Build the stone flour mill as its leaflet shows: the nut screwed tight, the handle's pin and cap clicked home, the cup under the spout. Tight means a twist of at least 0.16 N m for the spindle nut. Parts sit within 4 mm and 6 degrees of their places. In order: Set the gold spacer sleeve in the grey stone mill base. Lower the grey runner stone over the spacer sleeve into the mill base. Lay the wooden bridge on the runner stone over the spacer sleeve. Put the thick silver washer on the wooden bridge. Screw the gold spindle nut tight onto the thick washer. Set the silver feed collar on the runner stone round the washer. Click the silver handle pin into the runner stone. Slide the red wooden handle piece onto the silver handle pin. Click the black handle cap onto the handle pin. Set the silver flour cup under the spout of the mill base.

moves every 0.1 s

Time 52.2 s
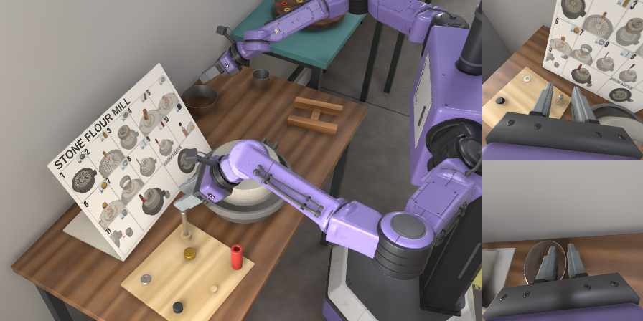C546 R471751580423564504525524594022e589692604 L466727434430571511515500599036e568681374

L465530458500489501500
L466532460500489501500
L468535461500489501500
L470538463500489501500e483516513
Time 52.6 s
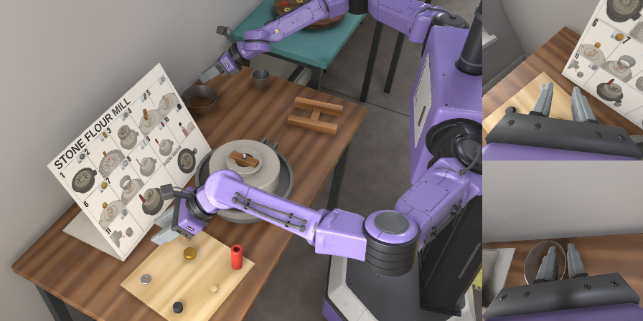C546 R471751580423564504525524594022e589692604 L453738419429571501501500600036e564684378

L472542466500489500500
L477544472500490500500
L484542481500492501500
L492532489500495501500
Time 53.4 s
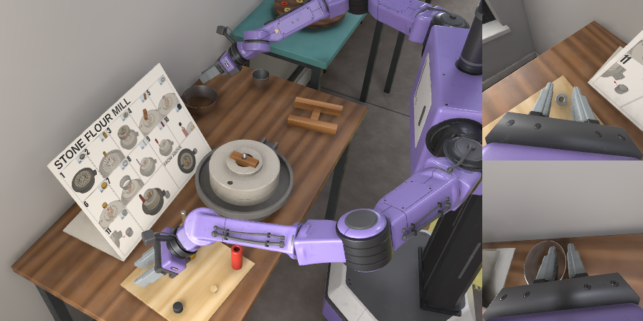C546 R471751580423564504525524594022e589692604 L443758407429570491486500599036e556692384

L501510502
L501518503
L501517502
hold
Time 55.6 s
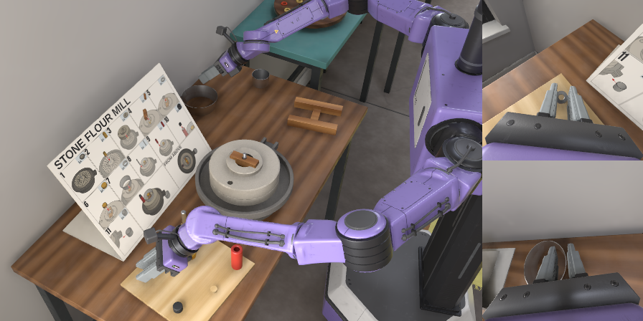C546 R471751580424564504525524594022e589692604 L444757408429570491488500599022e557692384

L517451521500507500500
L524453529500509500500
L528458535500509500500
L532465539500510500500
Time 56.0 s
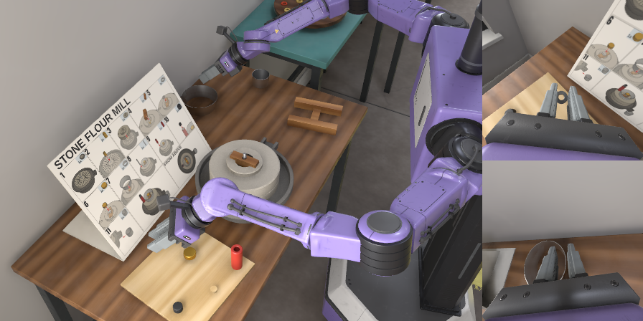C546 R471751580423564504525524594022e589692604 L453740419428570499498500600022e562685378

L534469541501509500500
L536473543501510499500
L537476545500510499500
L538479546500510499500
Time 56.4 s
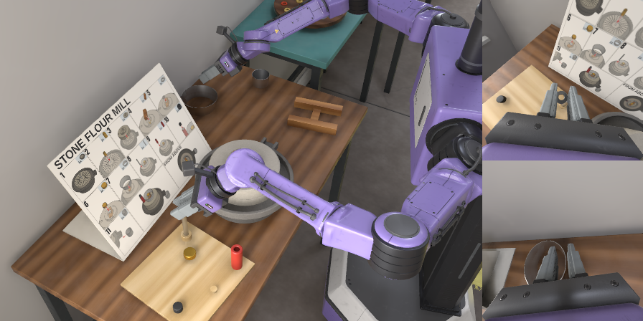C546 R471751580423564504525524594022e589692604 L466730435429570507510500599022e567682375

L539481546500509500500
L539483546500509500500
L540485547500510500500
L540487548500510500500
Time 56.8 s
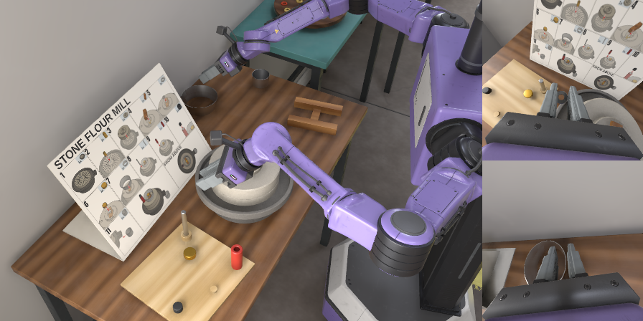C546 R471751580423564504525524594022e589692604 L481724451430570516522500598022e568680375

L540489548500510500500e494495506
L540492547500509500500
L539495546500509499500
L535499541501508500500
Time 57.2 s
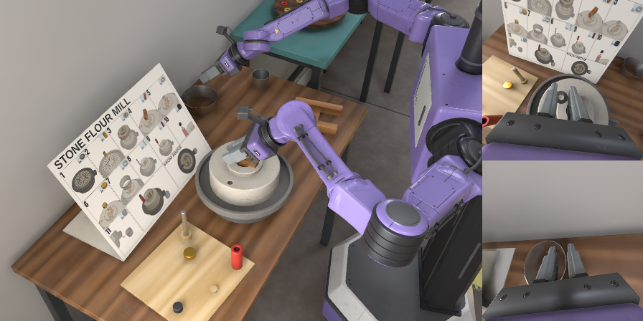C546 R471751580423564504525524594022e589692604 L495722468432570523533501594022e565677378

L528502534501506500500
L517503520500504500500
L508502509
hold
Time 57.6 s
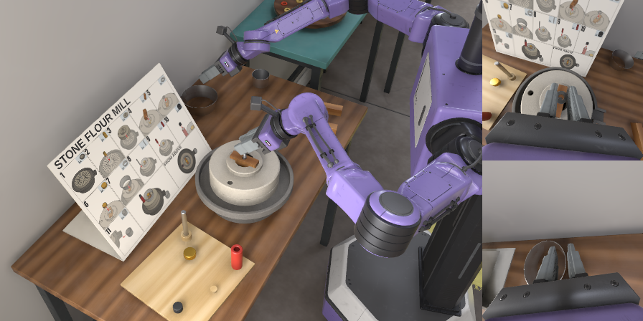C546 R471751580423564504525524594022e589692604 L501723475433570526537500593022e562675381

hold
hold
L500505500
L500511500
L500515500
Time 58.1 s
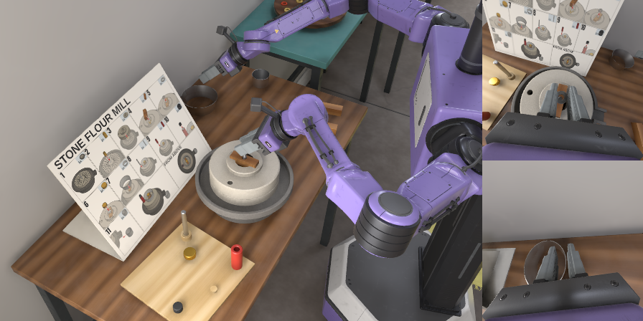C546 R471751580423564504525524594022e589692604 L501724475433570526537500593022e562676381

L500514499
L500512499
L500509500
hold
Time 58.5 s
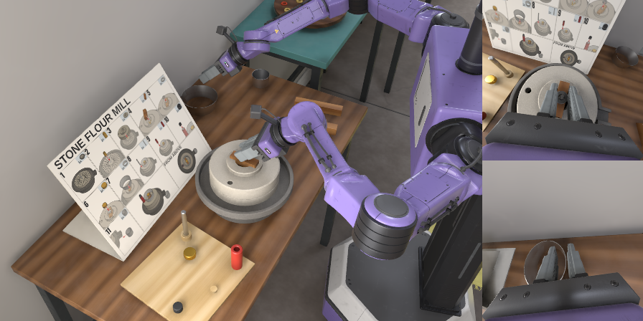C546 R471751580423564504525524594022e589692604 L501729475433570527537500593022e562677381

L500502500
hold
hold
L500500500501500500511
hold
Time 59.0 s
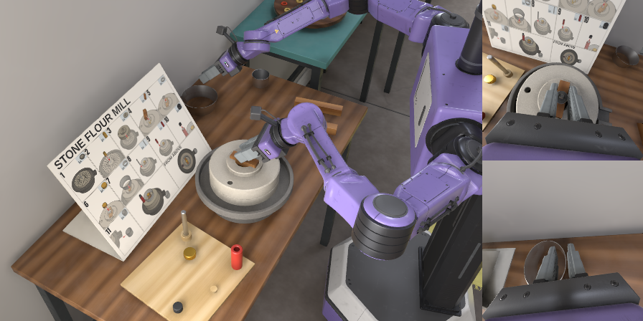C546 R471751580423564504525524594022e589692604 L501729475433570527537500593024e562678381

hold
hold
L499493499499500499500
L498481496
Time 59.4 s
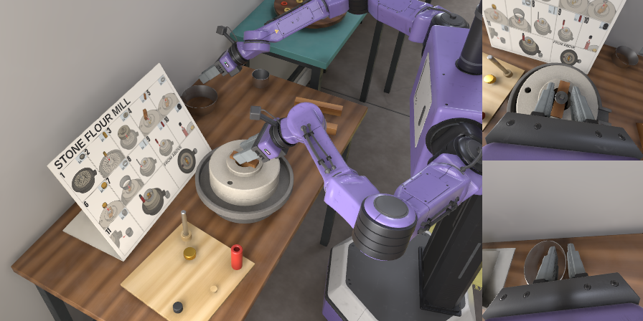C546 R471751580423564504525524594022e589692604 L501728475434570527537500593033e562677381

L493474488497501496500
L487476478496503492500
L479487466494505488500
L473499456492506485500
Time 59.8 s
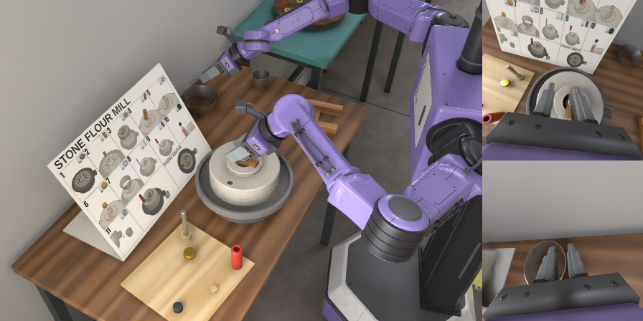C546 R471751580423564504525524594022e589692604 L495721466443578525541501591033e565675378

L469510451491506483511
L469518449490506483500
L470524450490506483500
L471529451490506483500
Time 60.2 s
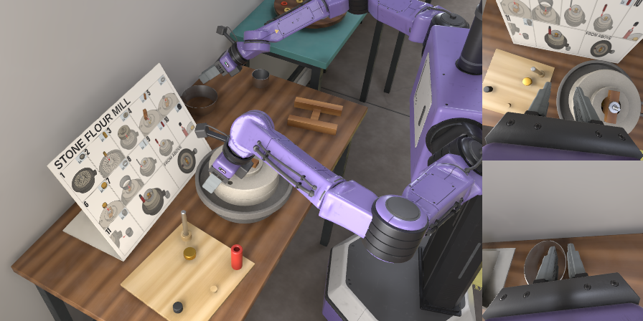C546 R471751580423564504525524594022e589692604 L484728448463591518548502588044e565675378

L472532452490506483500
L474536454490506483500
L476540457490507484500
L478545461491507484500
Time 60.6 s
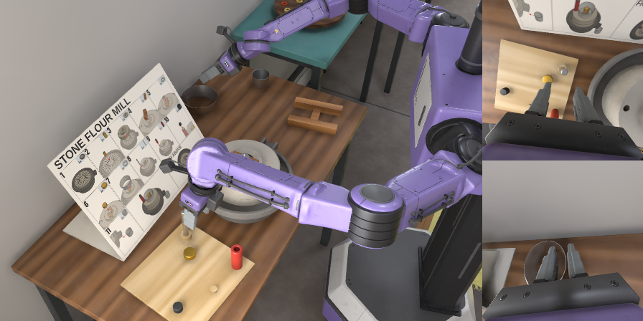C546 R471751580423564504525524594022e589692604 L474741431485598509556501583044e558676386

L483547468491506485500
L489545478492504488500
L494535487494503492500
hold
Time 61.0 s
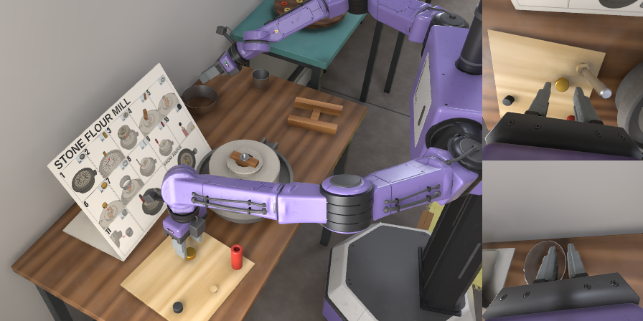C546 R471751580424564504525524594022e589692604 L470756423500600501560499580044e549682397

L499506498
hold
hold
hold
L500506501
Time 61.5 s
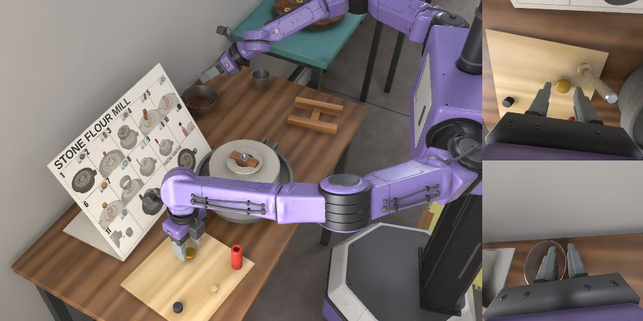C546 R471751580423564504525524594022e589692604 L470757423500600500560500580044e548683398

L501513501
L501519501
L500519501
L500513501
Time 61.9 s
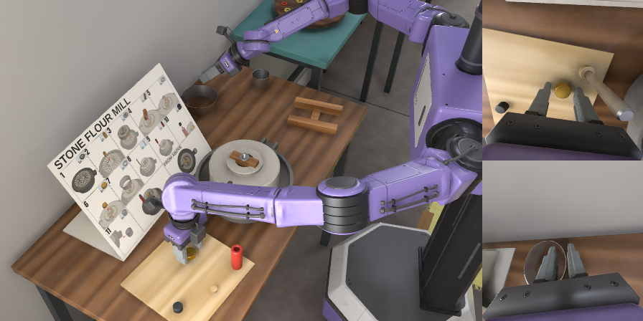C546 R471751580423564504525524594022e589692604 L470763424500600500560500580044e548686399

hold
hold
L500499500500500500460
L500499500500500500460
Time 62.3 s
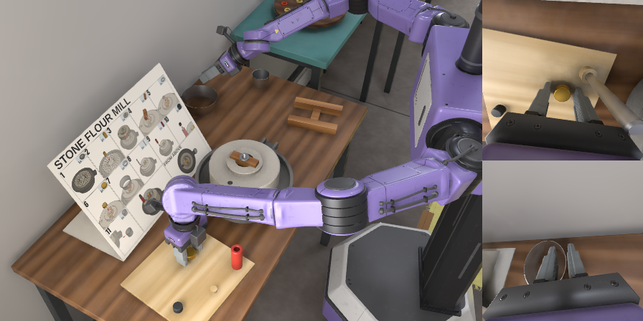C546 R471751580423564504525524594022e589692604 L470764424500600500560500580033e547686399

L500499500500500500467
hold
L501497500
L502484503500497500500
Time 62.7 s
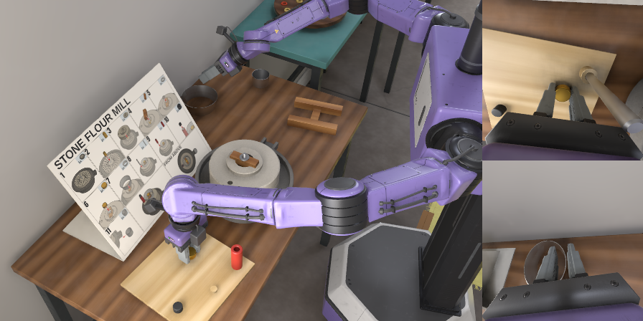C546 R471751580423564504525524594022e589692604 L470764424500600500560500580028e547686399

L504469506500493500500
L509459513500487500500
L514457520500482500500
L517459526500478499500
